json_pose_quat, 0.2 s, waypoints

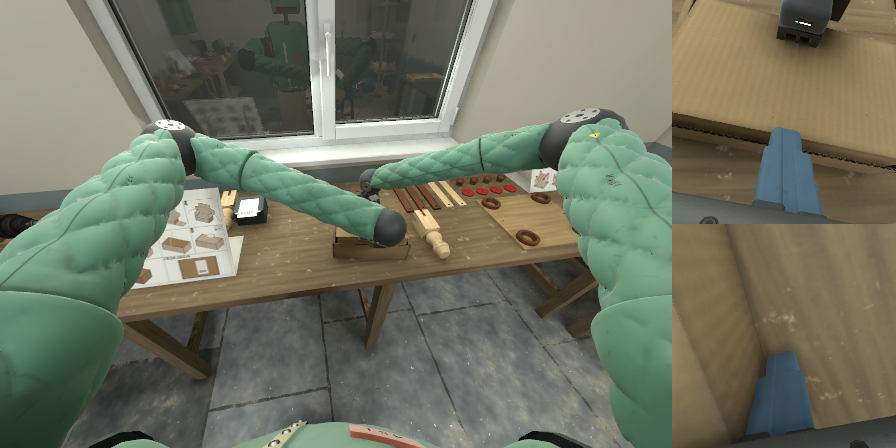R 826 -127 17, -2 0 -100, 100 -3 -2, 0. L 647 -122 143, 64 -2 -77, -3 -100 0, 0. Base. Head 0 43. Camera 148 -2 664, 72 0 -69, 0 -100 0
{"right": {"position": [0.826, -0.127, 0.017], "rotation": [0.007, -0.717, -0.697, 0.005], "gripper": 0.000}, "left": {"position": [0.647, -0.122, 0.143], "rotation": [0.004, 0.941, -0.016, 0.339], "gripper": 0.000}, "base": [0.000, 0.000, 0.000], "head": [0.000, 0.750]}

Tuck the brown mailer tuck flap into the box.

{"right": {"position": [0.825, -0.127, 0.013], "rotation": [0.003, -0.716, -0.698, 0.001]}, "left": {"position": [0.673, -0.123, 0.148], "rotation": [0.005, 0.968, -0.016, 0.251]}}
